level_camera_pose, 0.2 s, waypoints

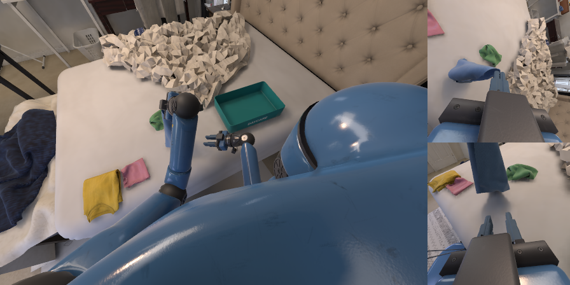R -36 691 383, -87 44 23, 24 -3 97, 31. L -196 453 409, -53 64 55, 17 -56 81, 1. Base. Camera 809, 0 88 48, 100 0 0
R491673346413544523524497597031 L451613352447564555517444581001 B500500500

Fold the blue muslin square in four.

R492672346414547522522494597031 L455613352447564555516443581000
